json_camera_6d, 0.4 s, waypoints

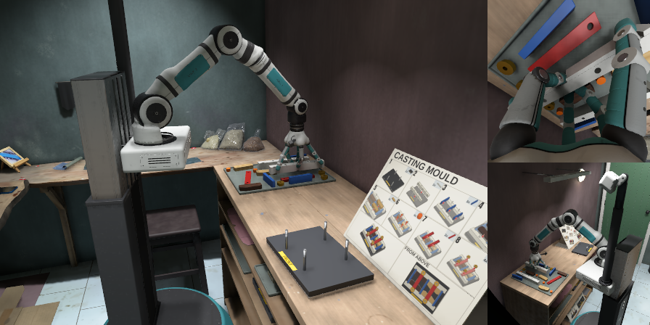R 229 5 1563, 4 94 33, -26 -31 91, 18, tips 0 -18 145, 96 -31 142, 10 14 146, -10 14 146, -100 -33 140. Base. Camera 584, -3 -94 -33
{"arm": {"position": [0.229, 0.005, 1.563], "rotation": [-0.964, 0.121, -0.235, -0.261, -0.309, 0.914], "gripper": 0.018, "thumb": [0.000, -0.018, 0.145], "index": [0.096, -0.031, 0.142], "middle": [0.010, 0.014, 0.146], "ring": [-0.010, 0.014, 0.146], "little": [-0.100, -0.033, 0.140]}, "base": [0.000, 0.000, 0.000]}

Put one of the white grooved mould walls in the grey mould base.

{"arm": {"position": [0.231, -0.012, 1.453], "rotation": [-0.995, 0.067, -0.074, -0.092, -0.325, 0.941], "gripper": 0.003, "thumb": [0.000, -0.005, 0.138], "index": [0.090, -0.030, 0.145], "middle": [0.004, 0.004, 0.140], "ring": [-0.004, 0.004, 0.140], "little": [-0.101, -0.032, 0.139]}, "base": [0.000, 0.000, 0.001]}
